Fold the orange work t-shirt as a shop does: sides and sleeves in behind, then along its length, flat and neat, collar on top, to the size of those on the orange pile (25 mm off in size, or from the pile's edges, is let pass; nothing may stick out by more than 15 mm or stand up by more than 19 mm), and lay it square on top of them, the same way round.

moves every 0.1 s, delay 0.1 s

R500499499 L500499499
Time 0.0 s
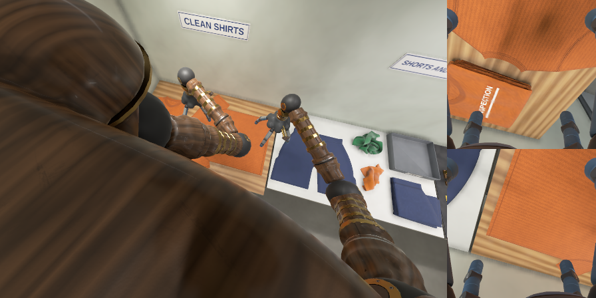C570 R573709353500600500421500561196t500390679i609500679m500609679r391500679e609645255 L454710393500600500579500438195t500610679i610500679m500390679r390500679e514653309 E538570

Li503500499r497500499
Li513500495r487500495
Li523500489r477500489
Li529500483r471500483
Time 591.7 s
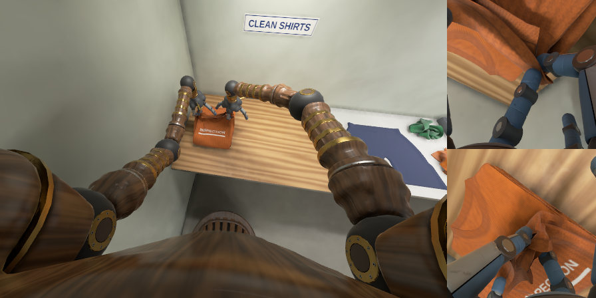C560 R514703442504596528462527411004t500509674i615500677m500532676r384500677e570593345 L457702451511596526463528412000t500538678i615500677m501522665r384500677e437642328 E505560

R500498490e500498501 L500498490 B508499500
R499498489 L499499489 B509500500
R498498489 L498500488 B511499500
R499499488499500500500 L498499488 B512499500
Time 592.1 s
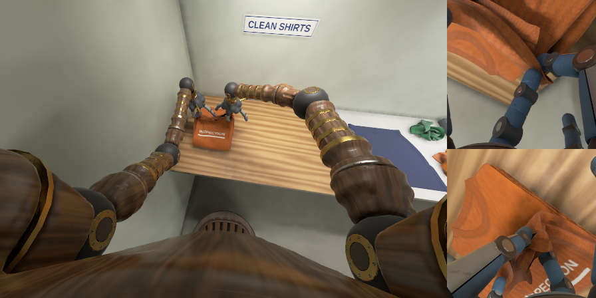C560 R513702438504596528462527411004t500509674i615500677m500532676r384500677e573592346 L456702447511596527463529412000t500538678i615500677m501522665r384500677e437645325 E505560

R499499487 L499499487 B512499500
R499499486 L499499486 B513499500
R499499484 L498498485 B514499500
R498499484 L499499485 B514499500
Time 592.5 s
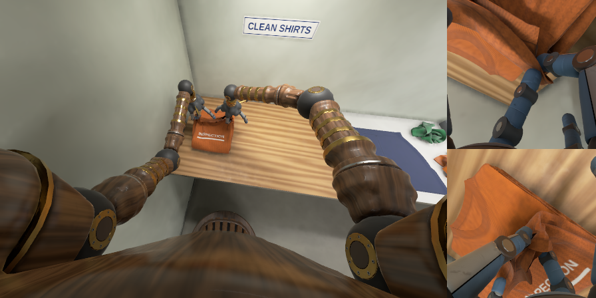C560 R513702433504596527462527411004t500509674i615500677m500532676r384500677e577591345 L455702442511596527463529412000t500538678i615500677m501522665r384500677e436650319 E505560

R498499484 L499499485 B515499500
R498498483e504498500 L498499483 B516499500
R498499483e503498500 L497499483 B516499500
R498500483e504498499 L497500483 B516499500
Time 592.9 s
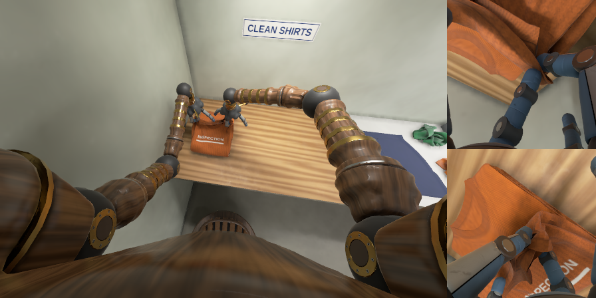C560 R511702426504596528462527411004t500509674i615500677m500532676r384500677e581590345 L455702435511596527463529412000t500538678i615500677m501522665r384500677e436654314 E505560

R498499482e504500499 L498499483 B516499500
R498498482 L498499483 B516499500
R498499482 L498499482 B517499500
R498499483 L498499482 B517499500
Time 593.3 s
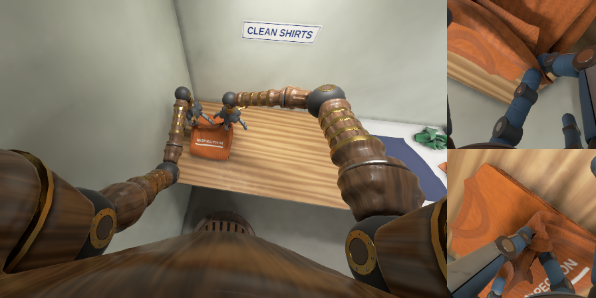C560 R510702418504596527462527411004t500509674i615500677m500532676r384500677e584589344 L453702428511596527463529412000t500538678i615500677m501522665r384500677e435658307 E505560

R498500484 L498500483 B516498500
R498500483 L498500484 B516498499
R498499482 L498499483 B516499499
R499499484 L498498484 B516499500
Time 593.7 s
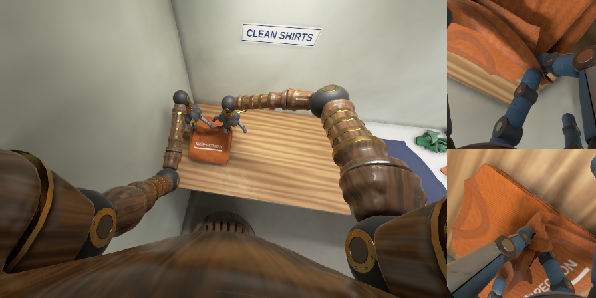C560 R509702411504596527462527411004t500509674i615500677m500532676r384500677e587589343 L452702421511596527463529412000t500538678i615500677m501522665r384500677e435662301 E505560

R498499485e501498500 L498499485 B515499501
R498499485 L498499485 B514499500
R498499485 L498500485 B513499500
R498499485 L498499486 B513499500
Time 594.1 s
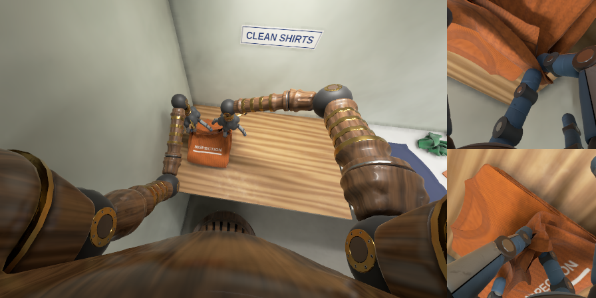C560 R508702405504596527462527411004t500509674i615500677m500532676r384500677e589588343 L451702414511596527463529412000t500538678i615500677m501522665r384500677e435664295 E505560

R499499487 L499499488 B512499500
R499499489 L499499489 B511499500
R499500489 L499499489 B510500500
R499499490 L499499490 B509500500
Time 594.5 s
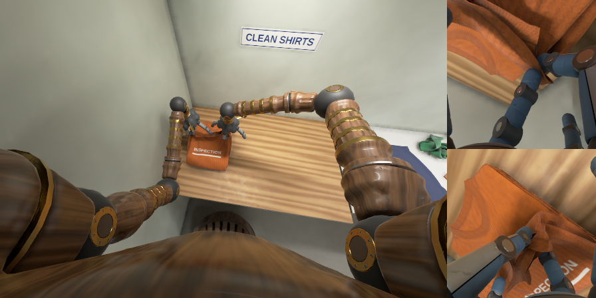C560 R507702400504596527462527411004t500509674i615500677m500532676r384500677e590588343 L450702410511596527463529412000t500538678i615500677m501522665r384500677e435666291 E505560

R499499491 L499500491 B508499500
R499499492 L499499492 B507499500
R500499493 L500498494 B505500500
R500499495 L500499495 B504500500
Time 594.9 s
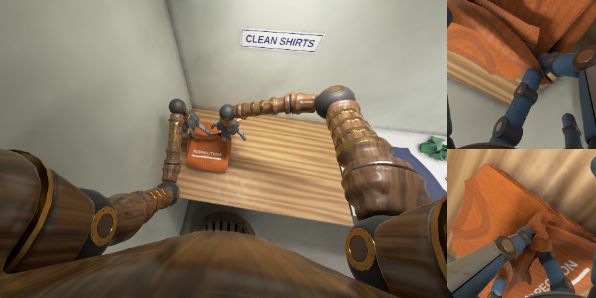C560 R507702397504596527462527411004t500509674i615500677m500532676r384500677e591588343 L450702406511596527463529412000t500538678i615500677m501522665r384500677e436668288 E505560

R499499496 B503500500
R499499497 L500499497
R500499498 L500499498 B501500500
hold
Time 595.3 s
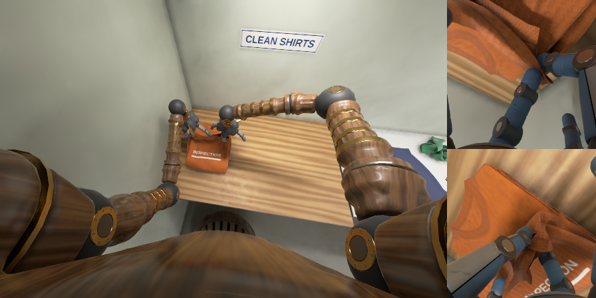C560 R506703396504596527462527411004t500509674i615500677m500532676r384500677e591588343 L450702405511596526463528412000t500538678i615500677m501522665r384500677e436668287 E505560

hold
hold
R501500500 L500501500499500500500
R501502502499500501500 L500502502498500500500
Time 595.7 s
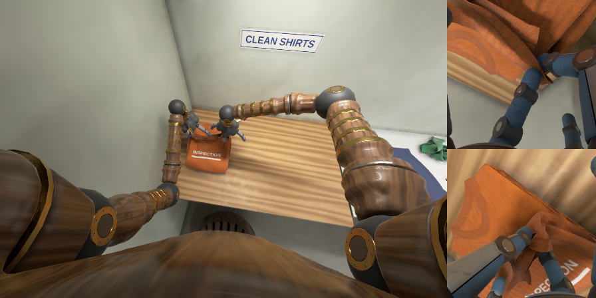C560 R506702396504596527462527411004t500509674i615500677m500532676r384500677e591588343 L449702405511596526463528412000t500538678i615500677m501522665r384500677e436668288 E505560

R501503504498500501500 L501503504498500500500
R501504505497500501500 L502504505498500501500
R502505506497500501500 L502504506497500501500
R502505506497500501500 L501505506497500501500
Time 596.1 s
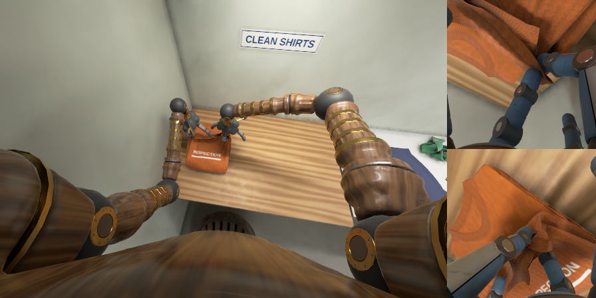C560 R507704398503597524462523410004t500509674i615500677m500532676r384500677e591590343 L450704408510597523462525411000t500538678i615500677m501522665r384500677e436667291 E505560

R501506507497499501500 L501506507497500501500
R501507507496500501500 L502506508496500501500
R502507508496500501500 L502507508496500501500
R503507509496500502500 L502508509496500501500
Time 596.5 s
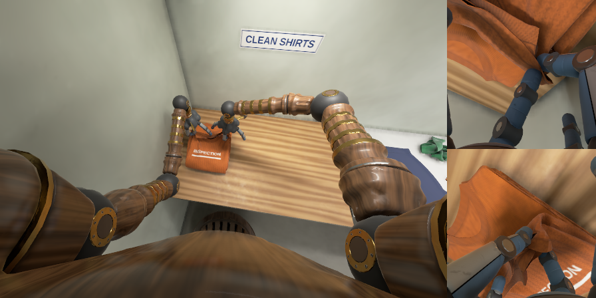C560 R507708402502598518462517409004t500509674i615500677m500532676r384500677e588592343 L450708411509598517462519409000t500539678i615500677m501522665r384500677e435664297 E505560

R503508509496500502500 L502508508496500502500
R502508508496500501500 L502507508496500502500
R501508507496500501500 L502507508495500501500
R502507508496500501500 L502507508495500501500
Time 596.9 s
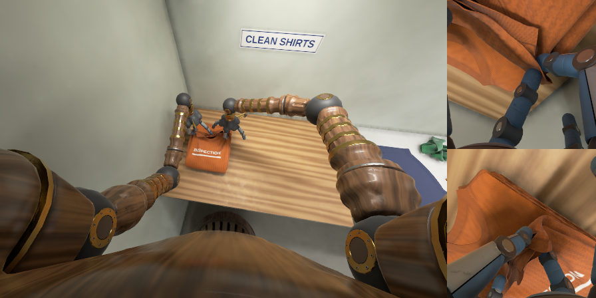C560 R508712405500599511462510408004t500509674i615500677m500532676r384500677e585596343 L451712415506599510462511408000t500539678i615500677m501522665r384500677e435661304 E505560

R502507508496500501500 L501506507496500501500
R502506506496500502500e487506501 L501506506497500501500
R502505505497500502500e488506501 L501505505497500501500
R502504505497500501500 L501504504497500501500
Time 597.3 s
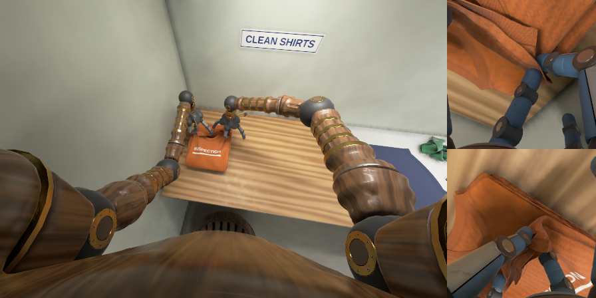C560 R509715409497600504462503408004t500509674i615500677m500532676r384500677e581598343 L451715418505600503462505408000t500539678i615500677m501522665r384500677e436656311 E505560

R501504503 L501503504498500501500
R501503502498500500500 L502502503499500501500
hold
hold
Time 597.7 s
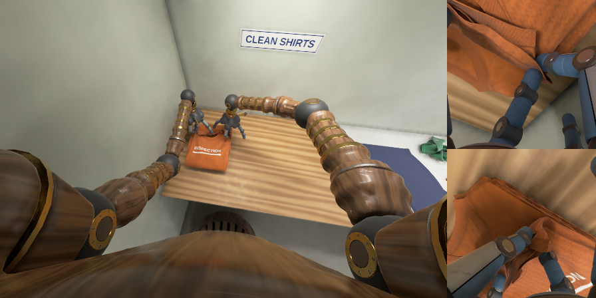C560 R509717410497600500462499408004t500509674i615500677m500532676r384500677e578601342 L452717420504600500462501408000t500539678i615500677m501522665r384500677e437653316 E505560

L500499498500500500500
hold
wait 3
R501499500
hold
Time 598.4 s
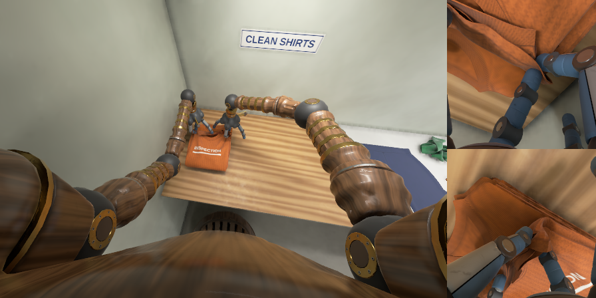C560 R509717410497600501462499408004t500509674i615500677m500532676r384500677e577601343 L452717420504600499462501408000t500539678i615500677m501522665r384500677e437653316 E505560

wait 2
Lm499497502
Lm499495504
hold
Lm499495504
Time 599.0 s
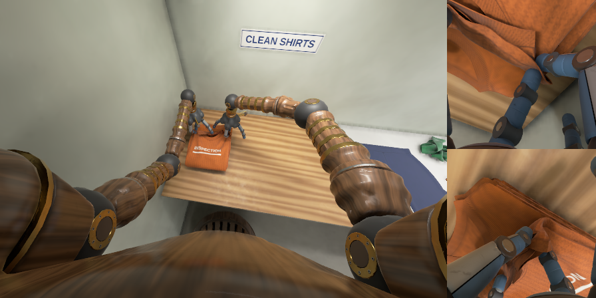C560 R509717411497600501462499408004t500509674i615500677m500532676r384500677e577601343 L452717420504600500462501408000t500538678i615500677m501521666r384500677e437653316 E505560

Lm500495503
Lm500495503
Lm501495503
Lm501494504
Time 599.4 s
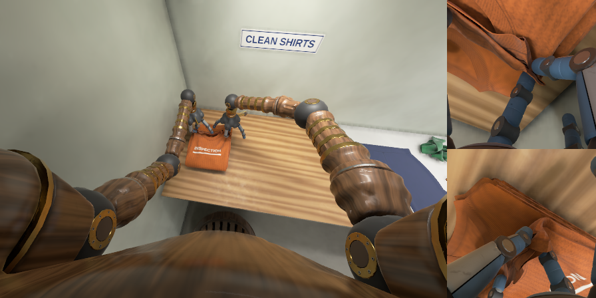C560 R509717411497600501462499408004t500509674i615500677m500532676r384500677e577601343 L452717420504600500462501408000t500532676i615500677m499512673r384500677e437653316 E505560

Lm501494503
Lm501494503
Lm500494502
Lm500494503
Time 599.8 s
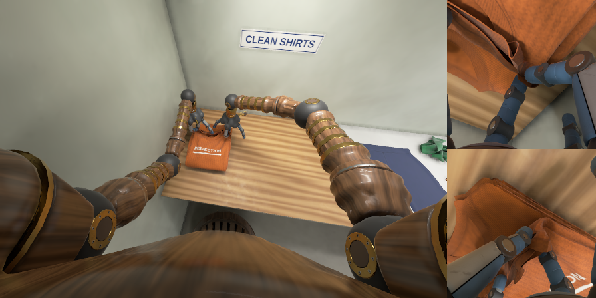C560 R509717411497600501462499408004t500509674i615500677m500532676r384500677e577601343 L452717420504600500462501408000t500519669i615500677m500501679r384500677e437653316 E505560

Rt500503498 Lm500494502
Rt500493503 Lm500494502
Rt500493503 Lm500494502
Rt500493503 Lm500494502
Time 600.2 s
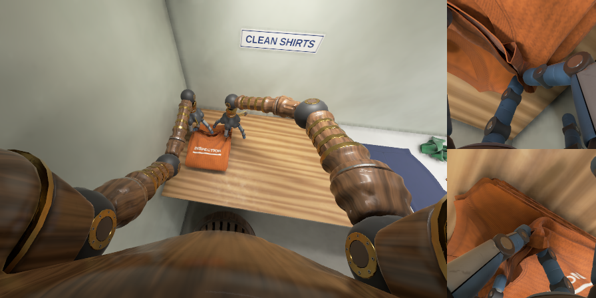C560 R509717411497600501462499408004t500503677i615500677m500527675r384500677e577601343 L452717420504600500462501408003t500517667i615500677m500494681r384500677e437653316 E505560

Rt500492502 Lm500494502
Rt500492502m500488492 Lm500494502
Rt500492502 Lm500494501
Rt500492501 Lm500494501
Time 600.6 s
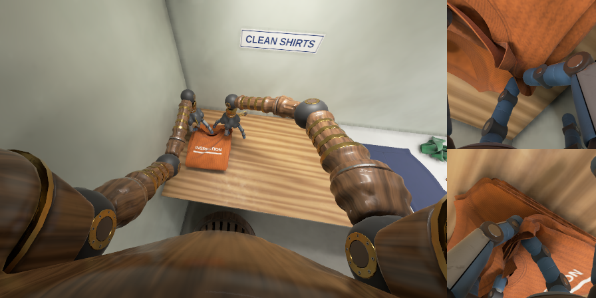C560 R509717411497600501462499408003t500489683i615500677m500511665r384500677e577601343 L452717420504600500462501408010t500517667i615500677m500487684r384500677e437653316 E505560

Rt500492501 Lm500494501
Rt500492500 Lm500494501
Rt500492500 Lm500494501
Rt500492500 Lm500494501
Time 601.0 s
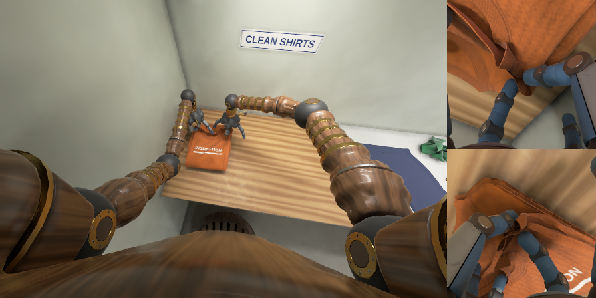C560 R509717411497600501462499408009t500478684i615500677m500506662r384500677e577601343 L452717420504600500462501408017t500517667i615500677m500480685r384500677e437653316 E505560

Rt500492499 Lm500494501
Rt500492499 Lm500494500
Rt500492499 Lm500494500
Rt500492498 Lm500494500
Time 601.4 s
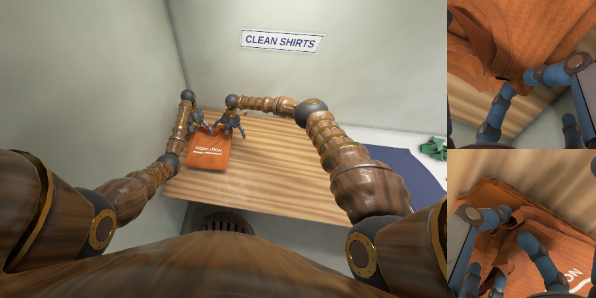C560 R509717411497600501462499408019t500468683i615500677m500506662r384500677e577601342 L452717420504600500462501408024t500517667i615500677m500473686r384500677e437653316 E505560

R500498498t500492498 Lm500494500
Rt500491498 Lm500494500
R501499498t500491498 Lm500494500
Rt500489498 Lm500494500
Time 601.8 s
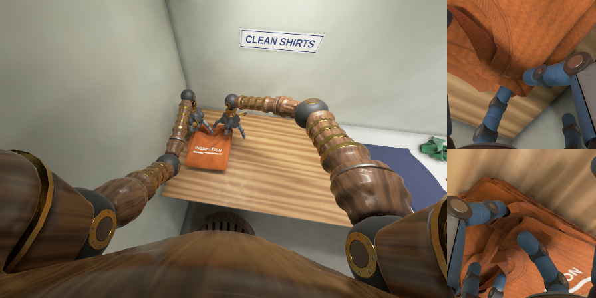C560 R509717411497600501462499408029t500457681i615500677m500506662r384500677e577601343 L452717420504600500462501408031t500517667i615500677m500466685r384500677e437653316 E505560

Rt500487499 Lm500494499
Rt500486499 Lm500494499
Rt500492499 Lm500494499
Rt500499498 Lm500494499
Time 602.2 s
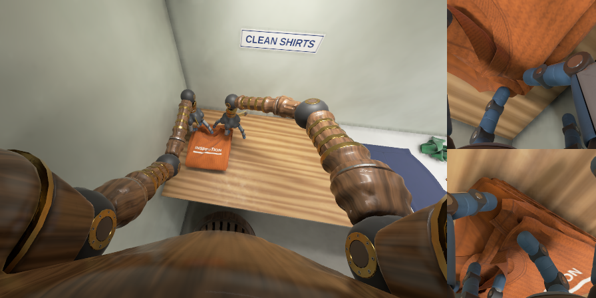C560 R509717410497600501462499408045t500442679i615500677m500506662r384500677e578601342 L452717420504600500462501408038t500517667i615500677m500459684r384500677e437653316 E505560

Rt500502498 Lm500494499
Rt500503498 Lm500494499
Lm500494499
Lm500494498
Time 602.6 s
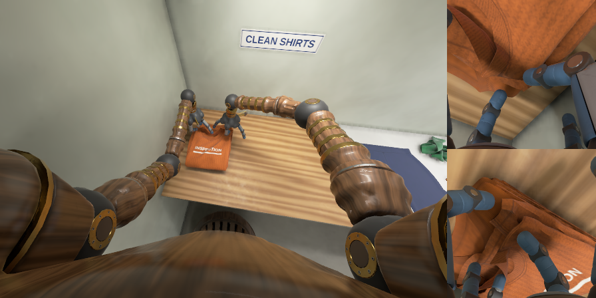C560 R509717410497600501462499408045t500441676i615500677m500506662r384500677e578601342 L452717420504600500462501408045t500517667i615500677m500452683r384500677e437653316 E505560

Lm500494498
R500498499t500472503i530500480m500526517r470500480 Lm500494498
R500496499t500475503 Lm500497498
R500493499500499500500t500481501i523500484m500521512r477500484 Lm500500498
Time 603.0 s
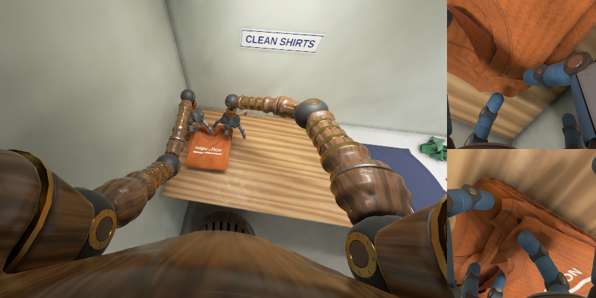C560 R509717410497600501462499408057t500435678i623500674m500511667r377500674e578601343 L452717420504600500462501408051t500517667i615500677m500445681r384500677e437653316 E505560

R500492500t500492500
R500491501500499499500t500498500
R499491501500499499500t500506499
R498491501500499499500t500512499
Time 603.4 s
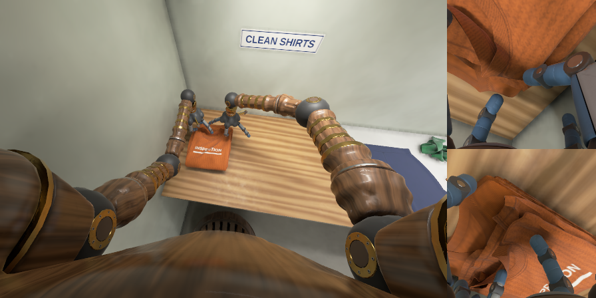C560 R509714411497600501463500407098t500414679i646500657m500532679r354500658e578599343 L452717420503600500462501408051t500516667i615500677m500446679r384500677e437653316 E505560

R498492502500499499500t500515500
R498493503500498499500t500513500
R497494503t500512500
R497495502t500512500
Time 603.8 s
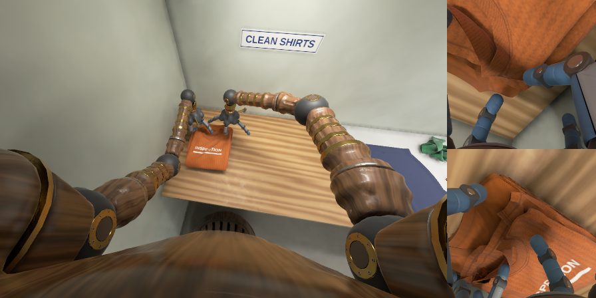C560 R508711413499600500465500406082t500431679i646500657m500532679r354500657e576597344 L452717420504600500462501408051t500516667i615500677m500446679r384500677e437653316 E505560

R497496502500499499500t500512500
R498497502t500512500
R498498502t500512500
R499499501500499500500t500512500
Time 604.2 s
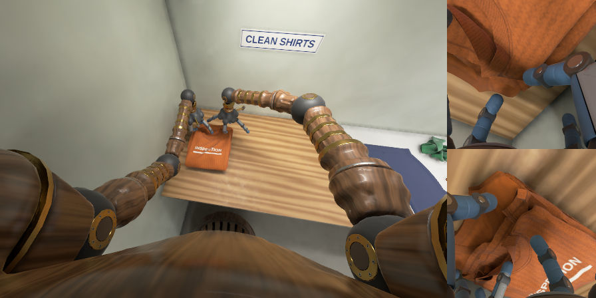C560 R506710414500600500466500406066t500446679i646500657m500532679r354500657e573597344 L452717420503600500462501408051t500516667i615500677m500446679r384500677e437653316 E505560

Rt500512500
Rt500512500
Rt500501499m500497499
Rt500507496i496500504m500487494r504500504
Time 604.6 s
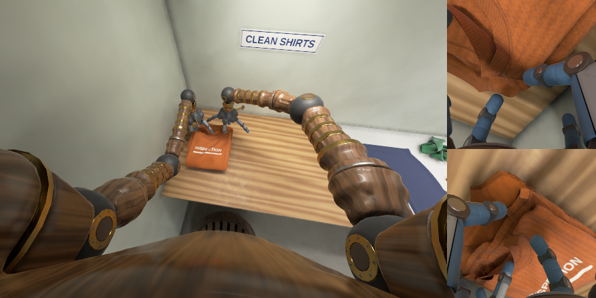C560 R506710415500600500467500406051t500462679i646500657m500532679r354500657e572597345 L452717420504600500462501408051t500516667i615500677m500446679r384500677e437653316 E505560

R499499498500502501500t500504500i501500500m500496500r499500500
R497500498498504503500t500508502i501500499r499500499
R496500499497506505500t500500502i501500499m500502502r499500499
R496500499497507506500t500506497i498500502m500489495r502500502
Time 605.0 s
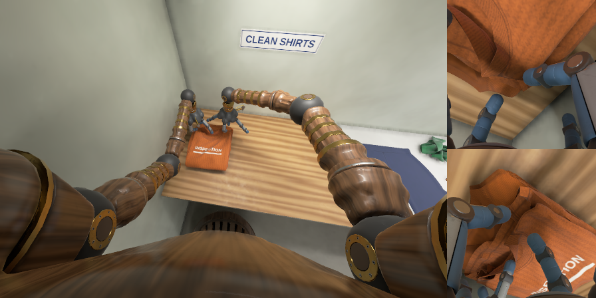C560 R505710415498600499464498407039t500468678i645500658m500526678r355500658e572598344 L452717420504600500462501408051t500516667i615500677m500446679r384500677e437653316 E505560

R496501499497507506500t500502500i502500498m500501501r498500498
R496501498497506505500t500504499i502500498m500497499r499500498e493506499 L501499499
R495500498497506505500t500509496i498500501m500490495r502500501e493505499
R495500499497506505500t500500501i503500498m500504502r497500497e494506497
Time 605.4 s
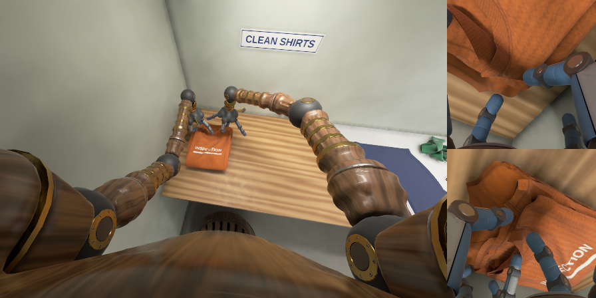C560 R503711414489599494455490411032t500472678i643500660m500523677r357500660e572600343 L452717420503600500462501408051t500516667i615500677m500446679r384500677e437653316 E505560

R497501498497505504500t500500501i503500497m500501501r495500496
R499502498t500496503m500510504r495500496
R500503498i505500496r495500496
R500503497501500501500
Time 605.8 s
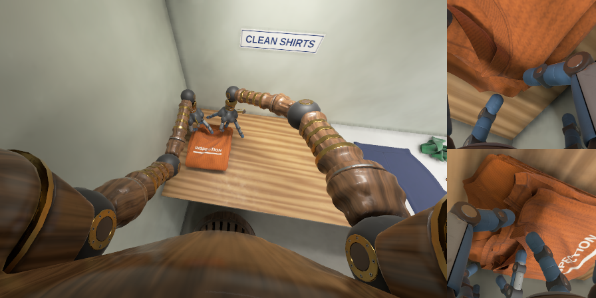C560 R501711414484598491450484415030t500474678i641500662m500523677r357500660e571602343 L452717420504600500462501408051t500516667i615500677m500446679r384500677e437653316 E505560

R500504497
R500505498r498500498
R500505498
R500505498r497500497
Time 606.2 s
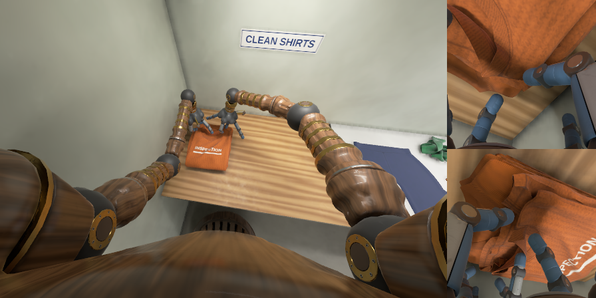C560 R500714414483598492450484415036t500473679i646500657m500528678r356500660e571604342 L452717420504600500462501408051t500516667i615500677m500446679r384500677e437653316 E505560

R500506498
R500506498
R501505497
R501505497
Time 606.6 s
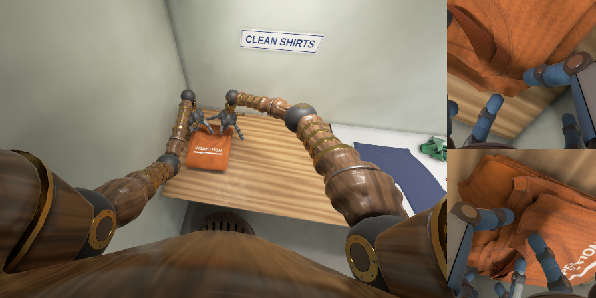C560 R500717414483598492450484415036t500472679i646500657m500528678r356500660e570606342 L452717420504600500462501408051t500516667i615500677m500446679r384500677e437653316 E505560

R501504498
R500502498
R500501498
hold
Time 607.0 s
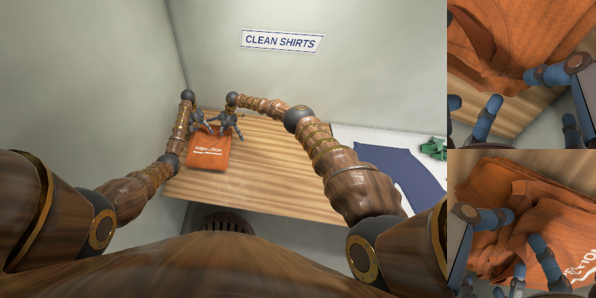C560 R500719413483598492450484415036t500472679i646500657m500528678r356500660e569607341 L452717420504600500462501408051t500516667i615500677m500446679r384500677e437653316 E505560

hold
hold
Rt500504500m500497500r498500498
Rt500505500m500496500
Rt500505500m500496500
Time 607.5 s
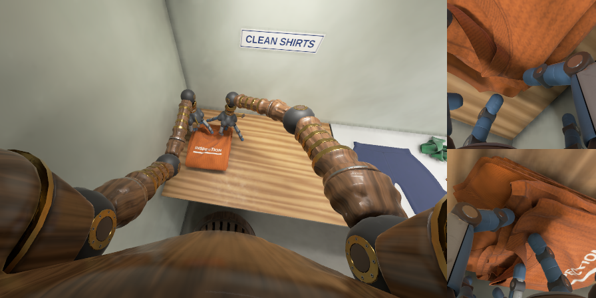C560 R500719413483598492450484415032t500475679i646500657m500526679r357500660e569607341 L452717420504600500462501408051t500516667i615500677m500446679r384500677e437653316 E505560

Rt500505500m500496500
Rt500505500m500495500
Rt500505500m500495500
Rt500505500m500495500
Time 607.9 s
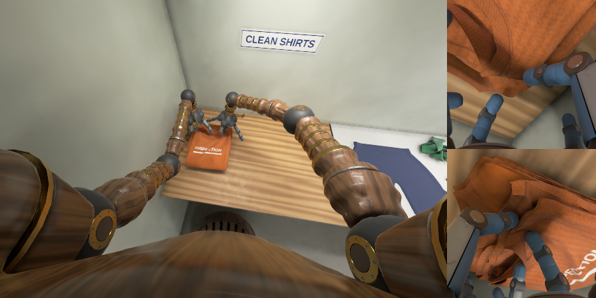C560 R500719413483598492450484415021t500481679i646500657m500522679r357500661e569607341 L452717420504600500462501408051t500516667i615500677m500446679r384500677e437653316 E505560

Rt500505500m500495500
Rt500505500m500495500
Rt500505500m500494500
Rt500505500m500494500
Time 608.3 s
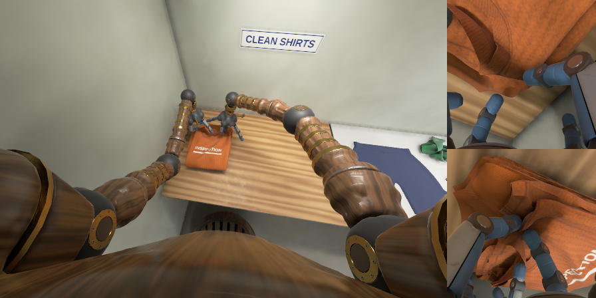C560 R500719413483598492450484415010t500487679i646500657m500517680r357500661e569607341 L452717420504600500462501408051t500516667i615500677m500446679r384500677e437653316 E505560

Rt500506500m500493499
Rt500506500m500493499
Rt500507501m500492500
Rt500507499m500491500
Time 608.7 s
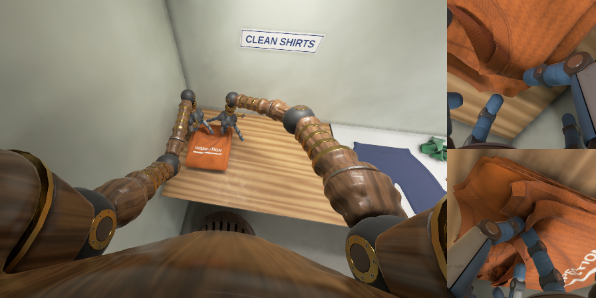C560 R500719413483598492450484415001t500492681i646500657m500512681r357500661e569607341 L452717420504600500462501408051t500516667i615500677m500446679r384500677e437653316 E505560

Rt500507498m500489498
Rt500518491i496500504m500477486r499500499
Rt500527485i493500506m500464475r503500502
Rt500533479i493500506m500456467r506500505
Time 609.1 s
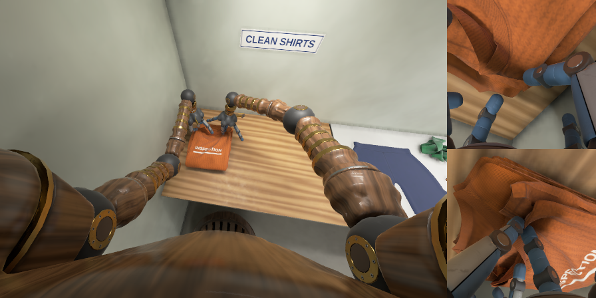C560 R500719413483598492450484415000t500494682i645500659m500512684r358500661e569607341 L452717420504600500462501408051t500516667i615500677m500446679r384500677e437653316 E505560

Ri492500506r507500505
Ri492500506r505500504
R501498499i492500506r505500503
Rt500531481i492500505r506500504
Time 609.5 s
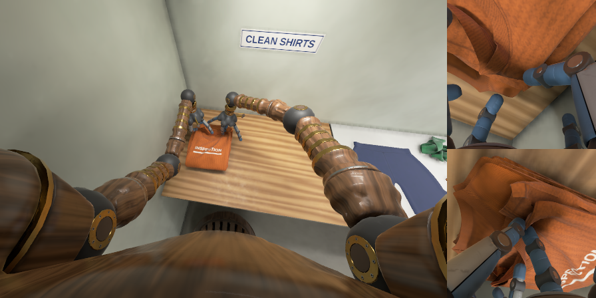C560 R500719413483598492450484415000t500495682i635500667m500512684r367500668e569607341 L452717420504600500462501408051t500516667i615500677m500446679r384500677e437653316 E505560

Ri492500505r505500503
R500498498i492500505r506500503
Ri492500504
R501497498r505500503
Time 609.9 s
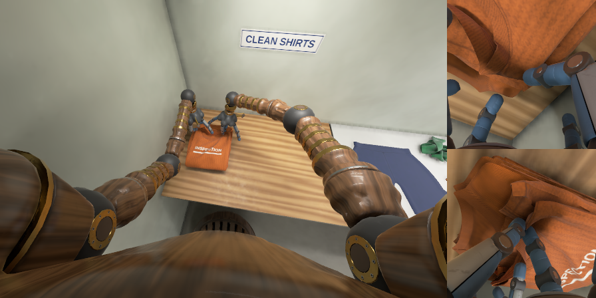C560 R500719413483598492450484415000t500495681i625500673m500512684r375500673e569607341 L452717420504600500462501408051t500516667i615500677m500446679r384500677e437653316 E505560

Ri496500502r506500503
Ri495500502
R501498499r503500501
R500497499r503500501
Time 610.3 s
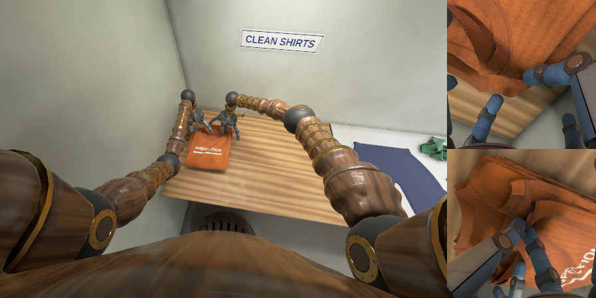C560 R500719413483598492450484415000t500495681i618500676m500512684r381500676e569607341 L452717420504600500462501408051t500516667i615500677m500446679r384500677e437653316 E505560

R500497498r503500501
hold
R501498498
R501497499
